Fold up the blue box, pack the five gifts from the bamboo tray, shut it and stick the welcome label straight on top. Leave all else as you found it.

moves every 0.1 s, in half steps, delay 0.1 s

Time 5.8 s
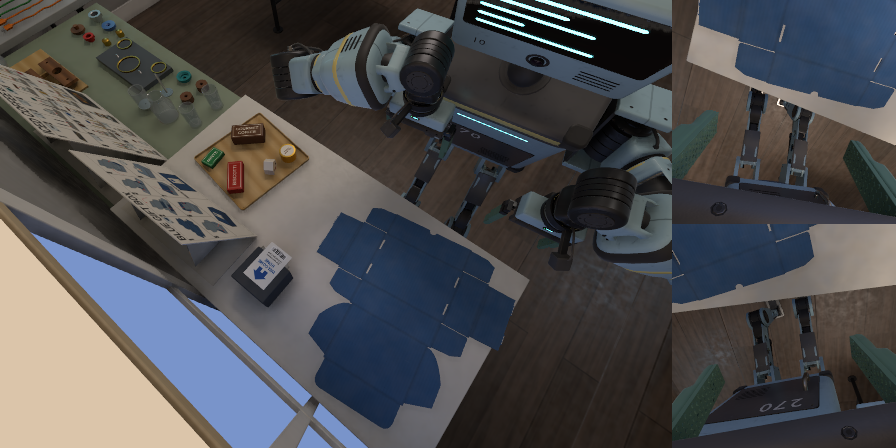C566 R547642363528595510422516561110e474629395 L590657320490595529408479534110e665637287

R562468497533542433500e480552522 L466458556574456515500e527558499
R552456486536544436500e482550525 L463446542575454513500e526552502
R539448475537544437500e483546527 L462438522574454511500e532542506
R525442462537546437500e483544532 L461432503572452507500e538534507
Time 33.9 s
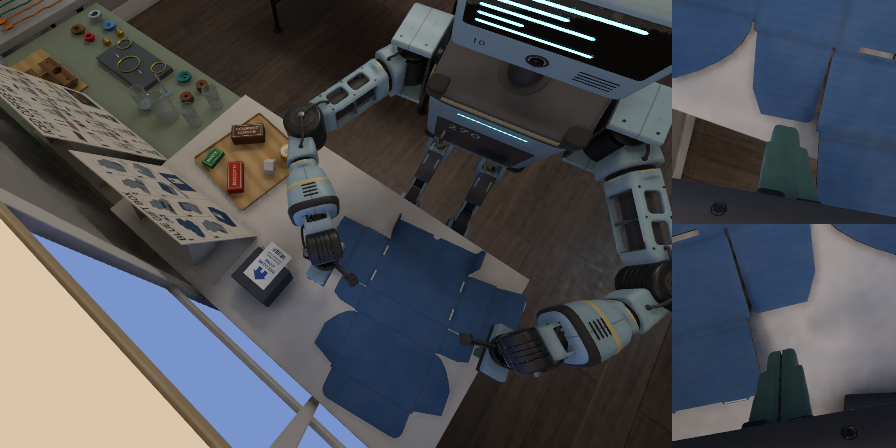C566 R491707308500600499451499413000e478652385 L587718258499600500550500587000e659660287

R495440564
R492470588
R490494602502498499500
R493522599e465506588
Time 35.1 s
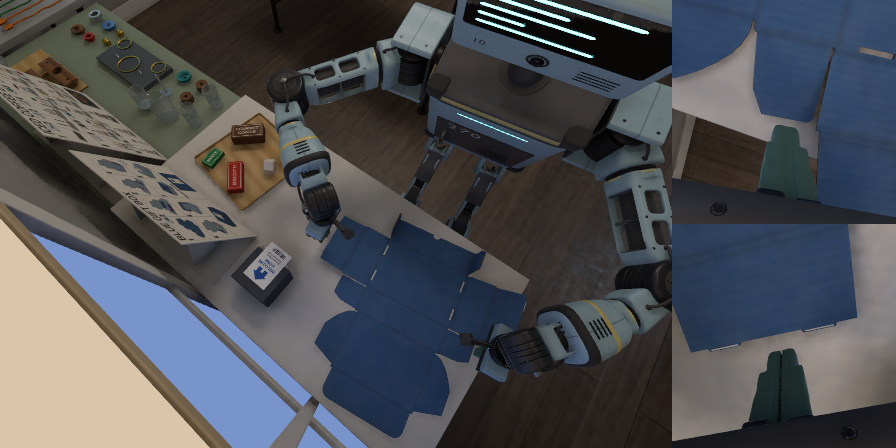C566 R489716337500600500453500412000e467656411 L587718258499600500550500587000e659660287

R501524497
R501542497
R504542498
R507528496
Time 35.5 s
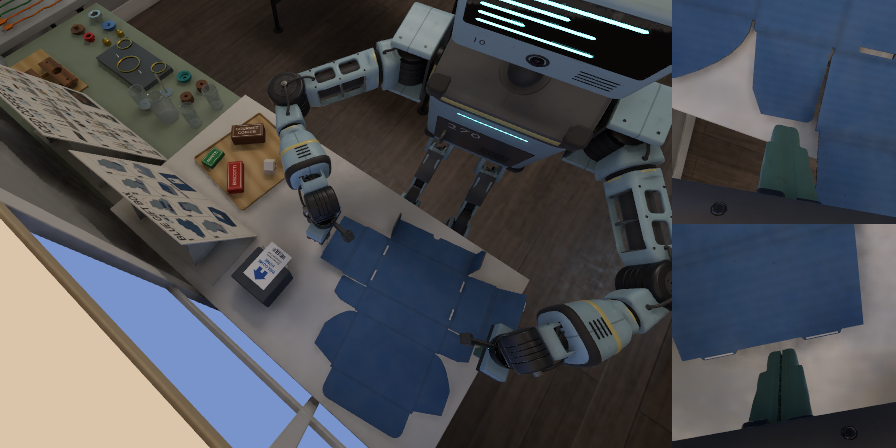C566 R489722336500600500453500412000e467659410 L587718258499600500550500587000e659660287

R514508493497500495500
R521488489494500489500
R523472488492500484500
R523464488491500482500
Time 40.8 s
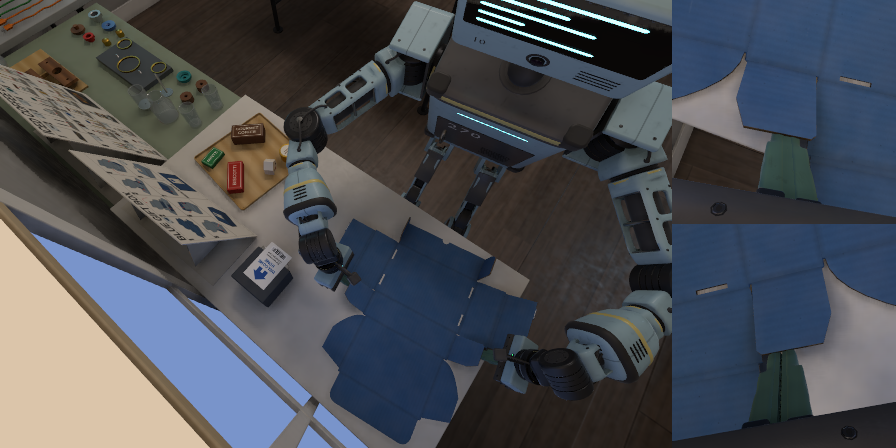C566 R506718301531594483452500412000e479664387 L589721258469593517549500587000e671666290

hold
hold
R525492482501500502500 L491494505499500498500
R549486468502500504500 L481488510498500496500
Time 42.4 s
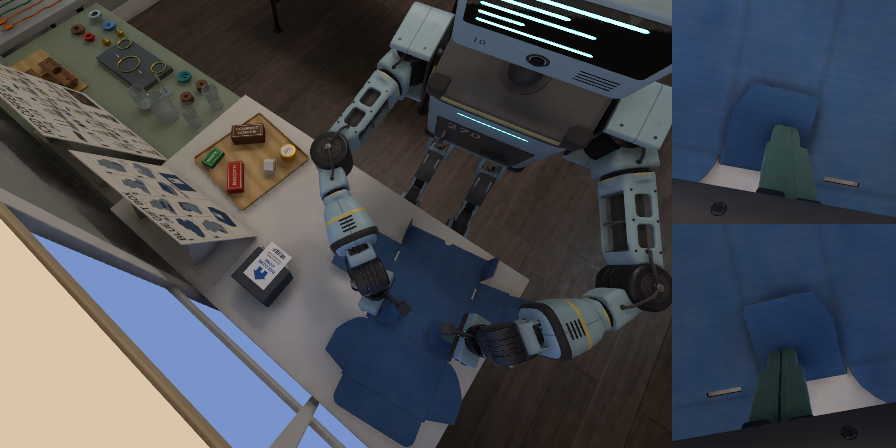C566 R530724288523596487452500412000e496665369 L570726269477596513550501587000e655668289

hold
R484468508508500516540 L525472487494500485540
R467430519516500530540 L550434471485498472540
R445414529517498532540 L567416460482498471540
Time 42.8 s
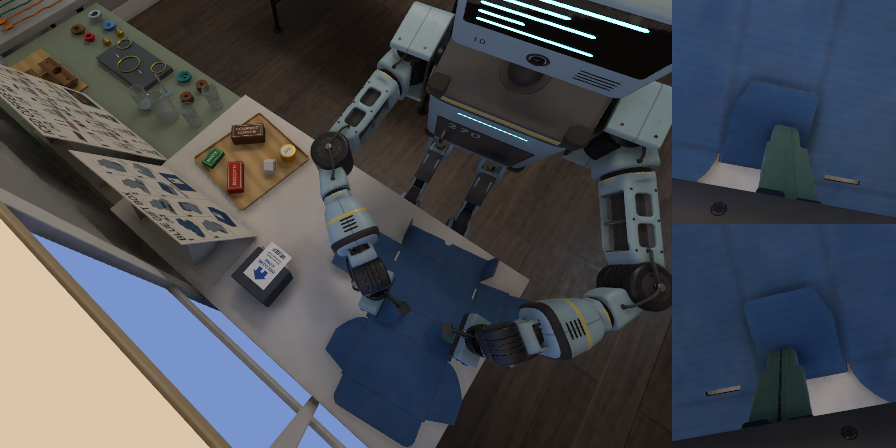C566 R527720289516598491452500412011e495659367 L574722267484598509550500587010e655663288

R437426540516498526540e481440508 L579428465486500473540
R473430535509500513540e480448513 L572438500497500481540
R524432528502500504540 L564446543505500488540e552470500
R567452528499500498538 L556458572510500493529e554480503
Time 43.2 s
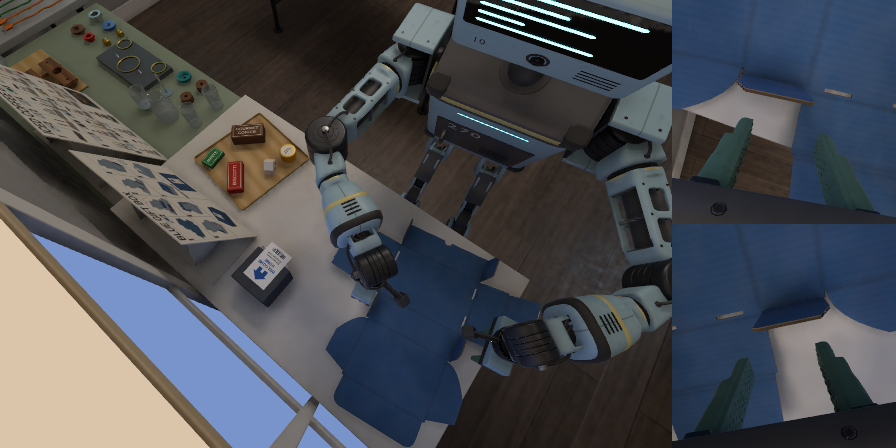C566 R522702297501600499453500412076e492648369 L591706266501600503549497587075e664654287

R584474530497500495500 L548468583512500493500e550486505
R591488531498500492500 L538480593514500493500
R592494529498500492500 L529488598514500493500
R590514520495500491500 L525494600514500493500
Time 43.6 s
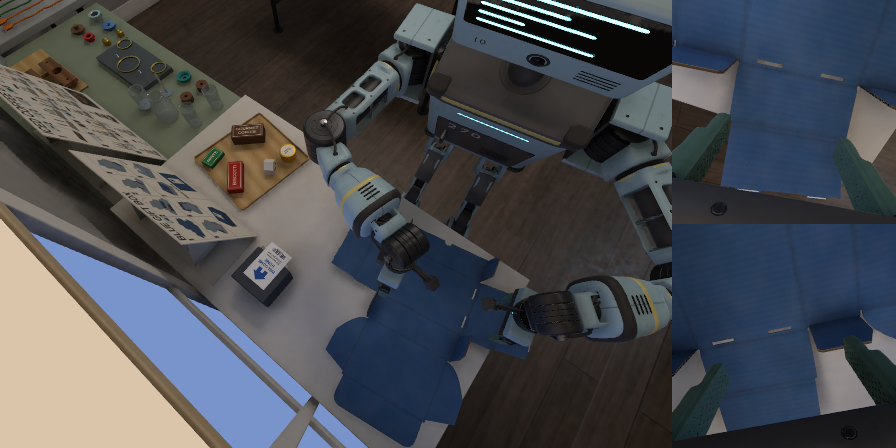C566 R538698303505600497453500412100e493648368 L599701282505599510549489587090e673653288

R583540513494500489500 L526496601514500493500
R565566500494500489500 L526500601514500493500e511504503
R546584489494500489500 L524510598514502493500e511506503
R527590488495500491500 L518540572511500494500
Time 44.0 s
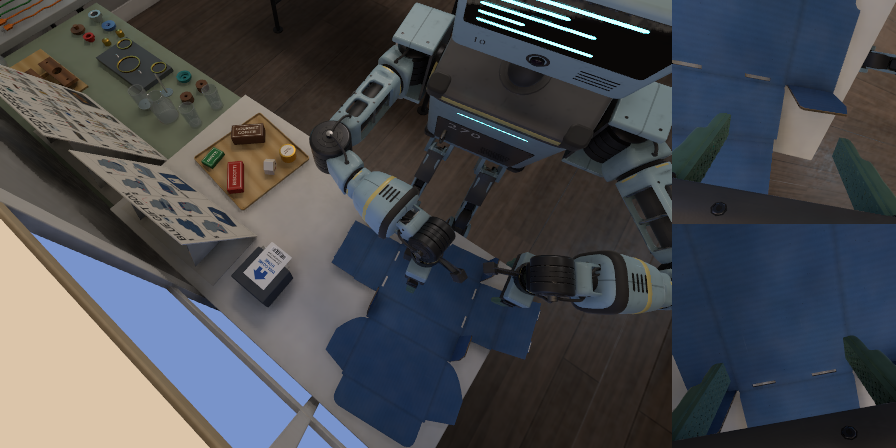C566 R555709304512599493453500412100e497657366 L605701304511598519548478585090e676654289

R518590491 L511574546
R507564496499500498500 L505592522
R502534499 L501590506
R499520498e500504500 L498556501
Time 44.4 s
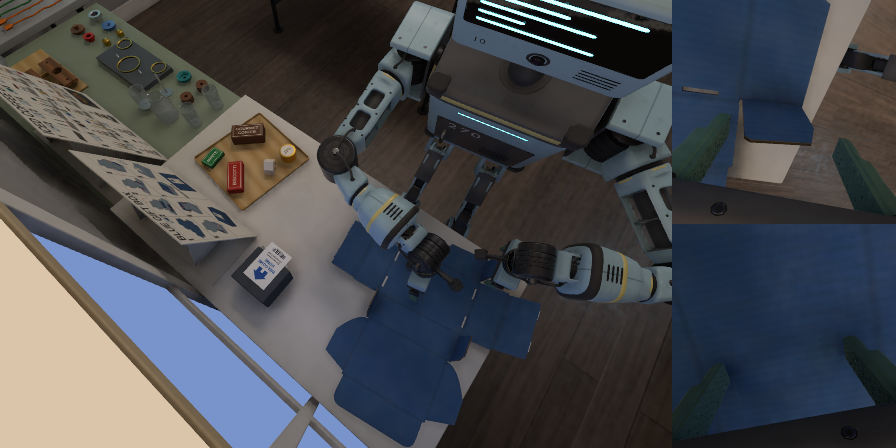C566 R558724303515599492453500412100e499665366 L607717313512597523547474584090e677663290

R500518500
hold
hold
hold
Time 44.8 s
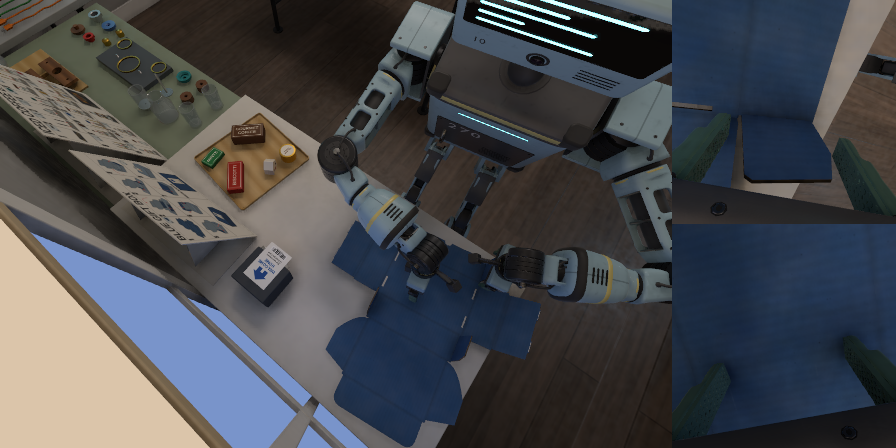C566 R558725302515598491453499412099e499665366 L607721313512597523547474584090e677665290

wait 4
L490500489e491492496
L484498482
L484490482
L486482482
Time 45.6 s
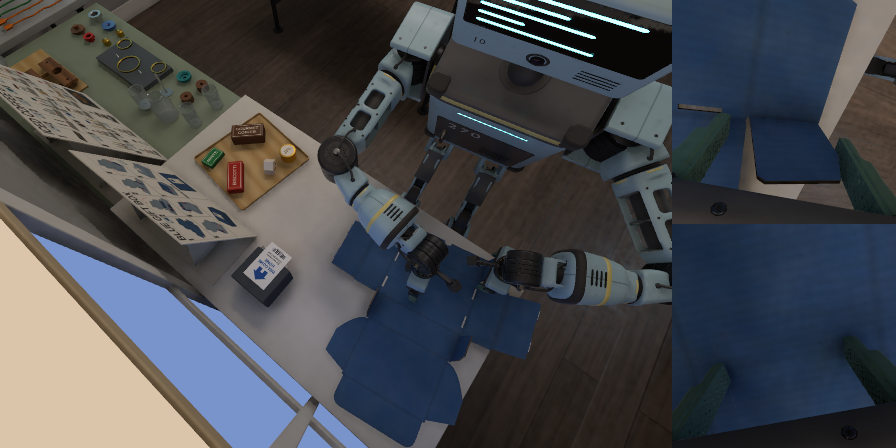C566 R558725302515598491453499412099e499665366 L605721311512597523547474584090e674663290

L486480478
L487478475
L483476468495500503500
R499518503 L477474460488500507500
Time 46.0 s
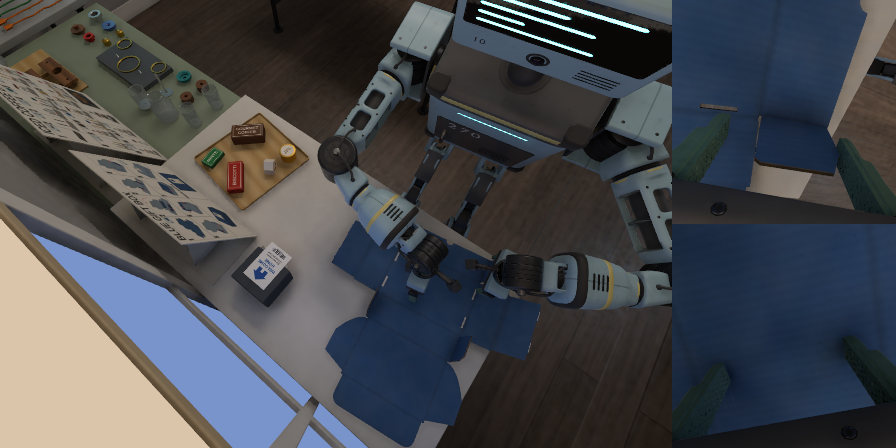C566 R558725302515598491452499412099e499665366 L602716307512597523547474584090e672661289

L474474455485500510500
L471478450483498511500
L470486448482498509500
L470492448481500510500
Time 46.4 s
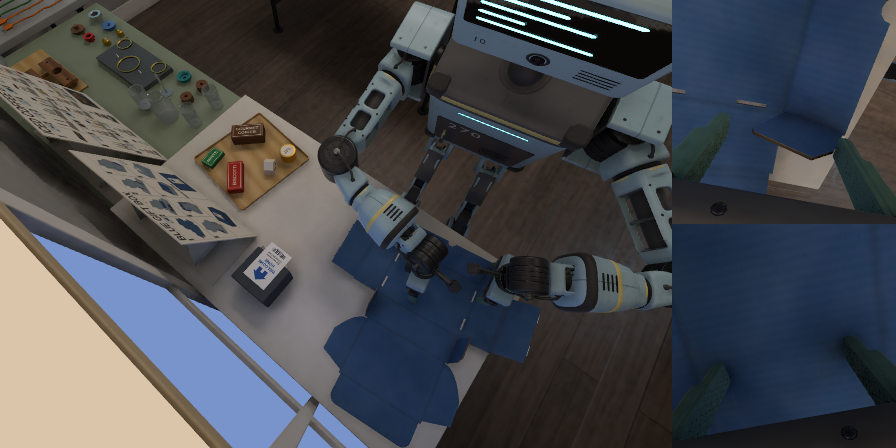C566 R558725302515598491452499412099e499665366 L597710299507599513548485586091e670658288

L472500451481500510500
L473506453482500509500
L474516455488500507500e490498498
L478522458
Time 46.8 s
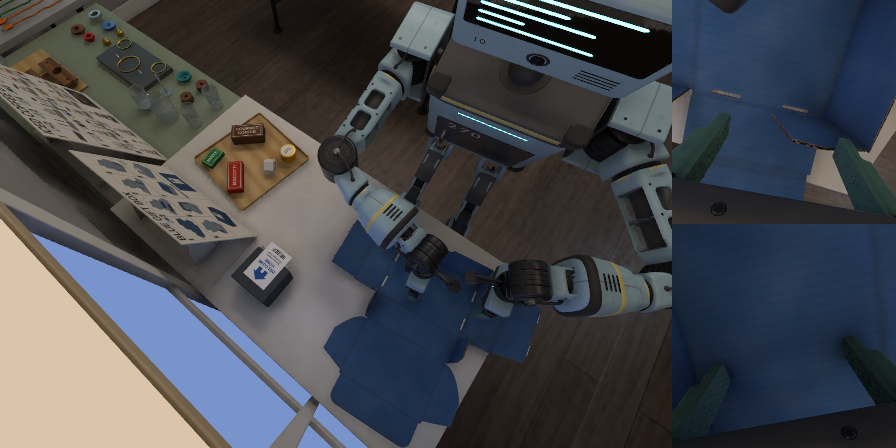C566 R558725302515598491452499412099e499665366 L591709289501600502549498587090e668657287

L486518473
L494512489496500502500
hold
hold
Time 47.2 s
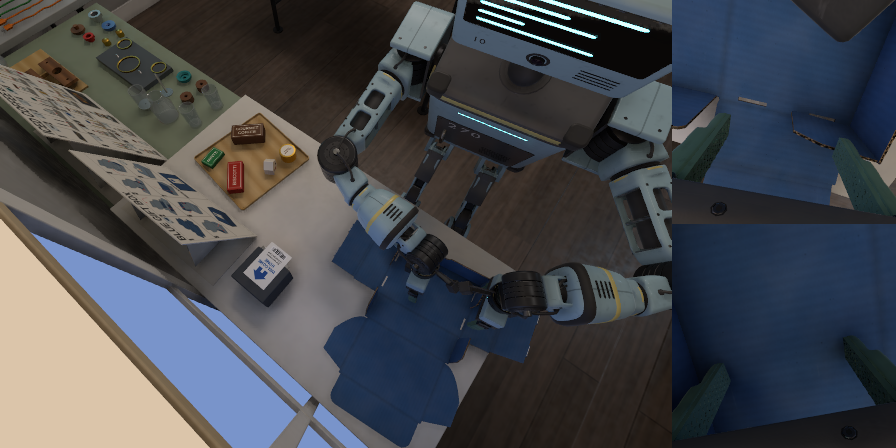C566 R558725302515598491452499412099e499665366 L589711285500600501549499587090e666657287

R500518504502498499460 L507474512498500501510
R500518504502498499460 L514444522
R500518504503498501460 L510456515
R499510503503498501460 L497486506499500503500
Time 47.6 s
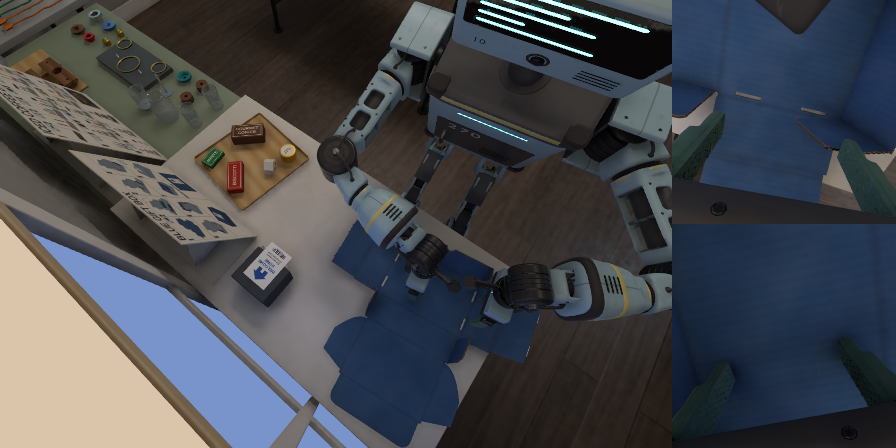C566 R558725302515598491452499412077e499665366 L591703288500600500549500587100e668654287

R493476504504504498460 L463498511506502511500
R487434505504512498460 L431498523511504517500
R473408501500520500461 L425516533509504518500e456514498
R462416502501524502500 L435540532507502514500
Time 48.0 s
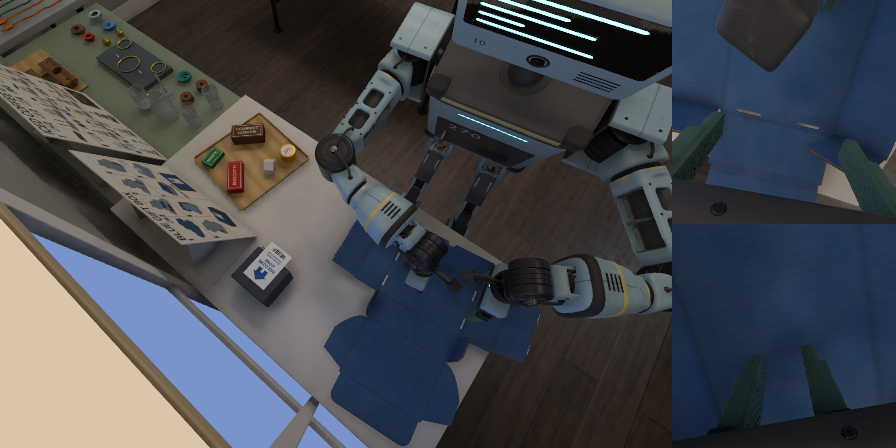C566 R556716303515598491447501415018e496659367 L581703291491599505551500586100e662656287

R452440496501538506500 L451562523505500509500
R446460492500550509500e484464508 L464574517503500505500
R439474491501556511500e485468510 L475580513502500504500
R435478492501556511500 L484578508
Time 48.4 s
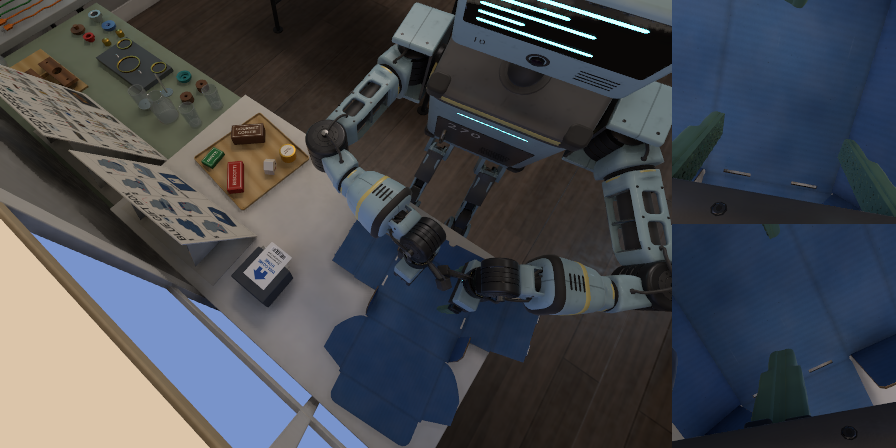C566 R545703302507599488423498436000e492651369 L571717297485599509551500586100e656665288

R433484485499556512500 L493558504
R436486477499556512500 L498534501
R447492467497556506500 L500520500
R453498457491556500500 L500518500
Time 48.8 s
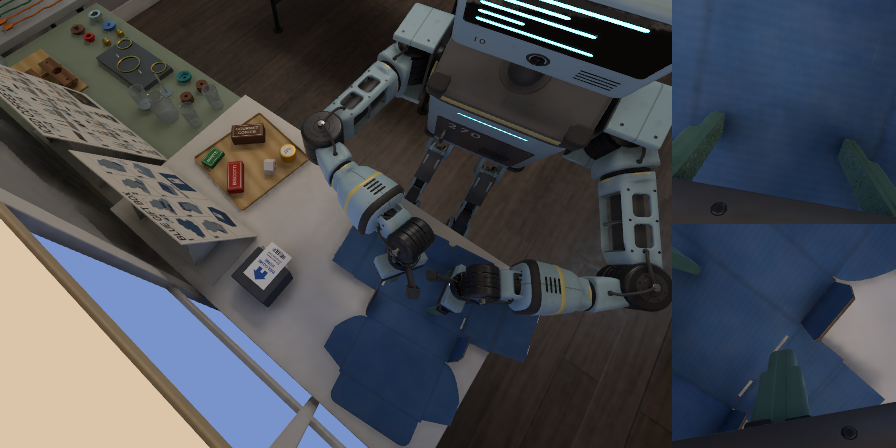C566 R530700298494599487404491475000e491649370 L569727298485598509551500586100e655669289

R456504446486556496500e511500490
R458506438486556496500
R461508439486556496500
R465514442486554496500
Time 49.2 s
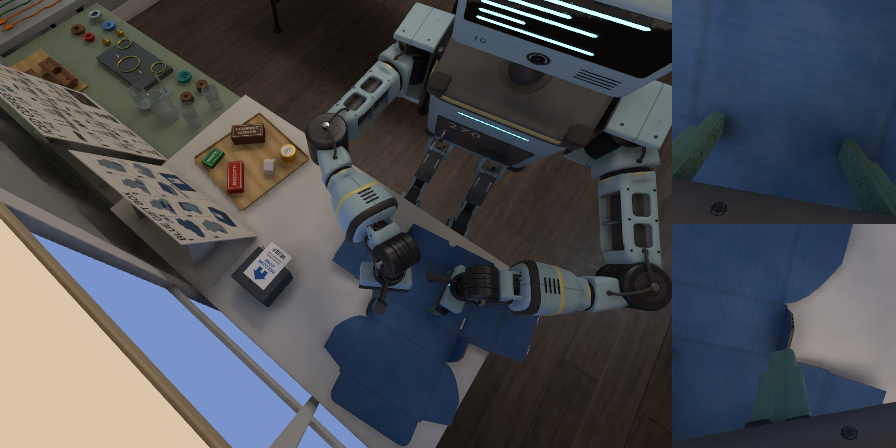C566 R521700286491598482402494519000e495649366 L569727298485598509551499586100e655669289

R469530449488546495500
R476548458489536497500
R486574478493520499500
R497586495e508538498
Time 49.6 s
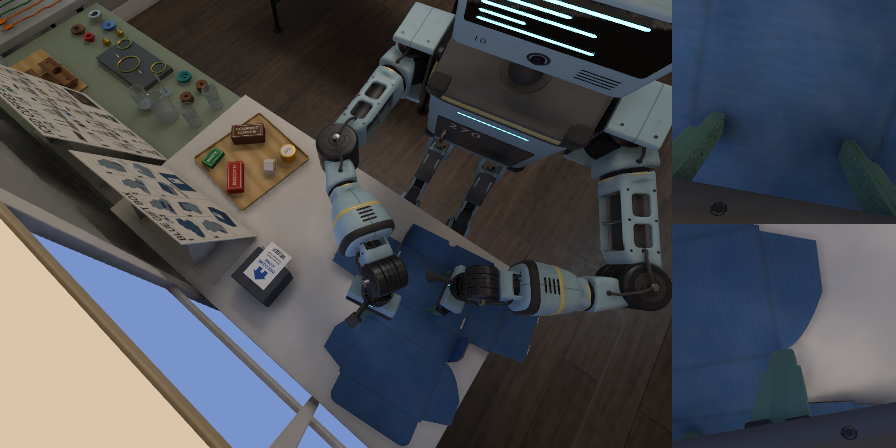C566 R515710277487597478413500550000e500656363 L569727298485598509551499586100e655669289

R500560500
R502520499
hold
hold
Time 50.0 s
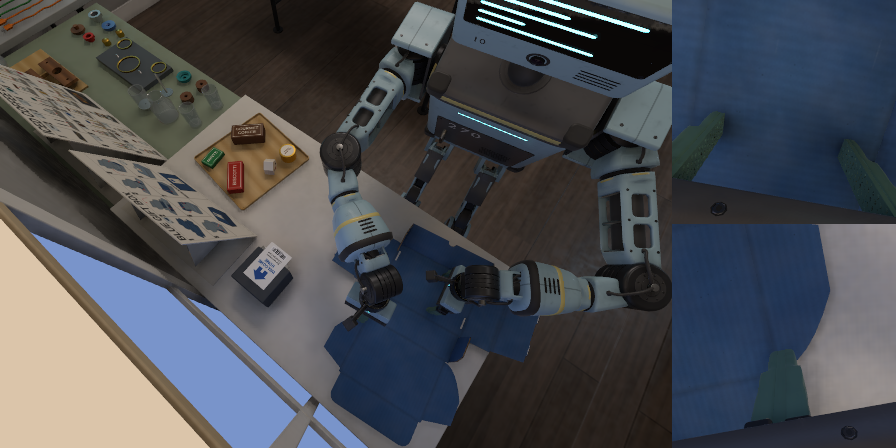C566 R515718277487597477413500550000e501659363 L569727298485598509551499586100e655669289

R497500499
hold
hold
R496502497
